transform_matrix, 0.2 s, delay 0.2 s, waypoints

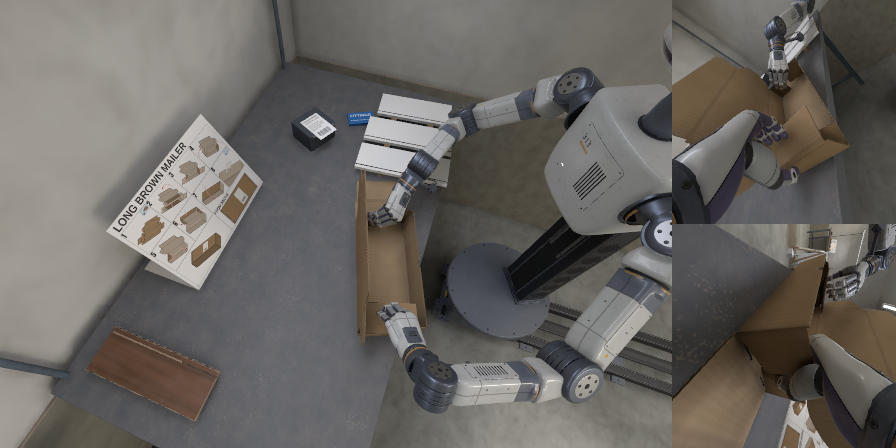R 613 -63 40, 75 -6 -66, 8 100 0, 0, tips 15 41 124, 20 54 126, 4 52 126, -12 50 122, -25 50 109. L 618 293 98, 23 -22 -95, 3 97 -22, 49, tips 15 -18 125, 21 -80 125, 4 -85 125, -13 -85 121, -28 -87 109. Base. Camera 779 490 982, -4 -50 -86, -100 9 0
right matrix: -0.657 0.084 0.749 0.613 0.055 0.996 -0.064 -0.063 -0.752 0.000 -0.660 0.040; gripper: 0.000; thumb: 0.015 0.041 0.124; index: 0.020 0.054 0.126; middle: 0.004 0.052 0.126; ring: -0.012 0.050 0.122; little: -0.025 0.050 0.109
left matrix: -0.972 0.033 0.232 0.618 -0.020 0.975 -0.223 0.293 -0.234 -0.221 -0.947 0.098; gripper: 0.049; thumb: 0.015 -0.018 0.125; index: 0.021 -0.080 0.125; middle: 0.004 -0.085 0.125; ring: -0.013 -0.085 0.121; little: -0.028 -0.087 0.109
base: 0.000 0.000 0.000

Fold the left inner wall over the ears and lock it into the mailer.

right matrix: -0.658 0.084 0.748 0.613 0.055 0.996 -0.063 -0.064 -0.751 -0.001 -0.660 0.037; thumb: 0.018 0.070 0.108; index: 0.020 0.035 0.117; middle: 0.004 0.042 0.121; ring: -0.012 0.046 0.120; little: -0.027 0.051 0.109
left matrix: -0.973 0.153 0.174 0.626 0.074 0.917 -0.393 0.290 -0.220 -0.370 -0.903 0.092; gripper: 0.056; thumb: 0.015 -0.012 0.125; index: 0.021 -0.084 0.125; middle: 0.004 -0.083 0.125; ring: -0.013 -0.083 0.121; little: -0.028 -0.086 0.109
